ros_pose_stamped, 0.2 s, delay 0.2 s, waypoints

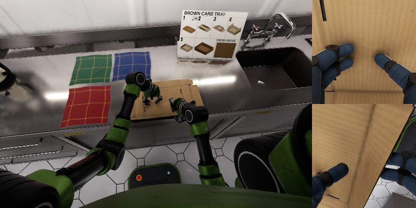R 429 -167 35, 22 11 -97, -92 -30 -24, 40, tips 0 -29 129, 12 29 131, -12 27 130. L 525 -52 21, 1 -1 -100, -11 -99 1, 30, tips 0 24 145, 12 -23 146, -12 -23 147. Base. Camera 96 -11 773, 48 -7 -88, -15 -99 0
right_pose: {position: {x: 0.4287, y: -0.1671, z: 0.0355}, orientation: {x: -0.805, y: 0.581, z: -0.057, w: 0.109}}
right_gripper: {position: 0.0400}
right_thumb: {thumb_x: 0.0000, thumb_y: -0.0288, thumb_z: 0.1292}
right_index: {index_x: 0.0115, index_y: 0.0293, index_z: 0.1305}
right_middle: {middle_x: -0.0115, middle_y: 0.0272, middle_z: 0.1301}
left_pose: {position: {x: 0.5246, y: -0.0516, z: 0.0212}, orientation: {x: 0.999, y: -0.054, z: 0.005, w: 0.007}}
left_gripper: {position: 0.0300}
left_thumb: {thumb_x: 0.0000, thumb_y: 0.0241, thumb_z: 0.1454}
left_index: {index_x: 0.0115, index_y: -0.0229, index_z: 0.1464}
left_middle: {middle_x: -0.0115, middle_y: -0.0231, middle_z: 0.1468}
base: {forward: 0.0000, left: 0.0000, turn_left: 0.000}

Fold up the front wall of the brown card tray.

right_pose: {position: {x: 0.4259, y: -0.1661, z: 0.0349}, orientation: {x: -0.806, y: 0.579, z: -0.060, w: 0.108}}
right_gripper: {position: 0.0252}
right_thumb: {thumb_x: 0.0000, thumb_y: -0.0290, thumb_z: 0.1293}
right_index: {index_x: 0.0115, index_y: 0.0192, index_z: 0.1254}
right_middle: {middle_x: -0.0115, middle_y: 0.0284, middle_z: 0.1300}
left_pose: {position: {x: 0.5213, y: -0.0495, z: 0.0118}, orientation: {x: 0.999, y: -0.052, z: -0.002, w: -0.001}}
left_gripper: {position: 0.0320}
left_thumb: {thumb_x: 0.0000, thumb_y: 0.0270, thumb_z: 0.1467}
left_index: {index_x: 0.0115, index_y: -0.0224, index_z: 0.1472}
left_middle: {middle_x: -0.0115, middle_y: -0.0226, middle_z: 0.1469}
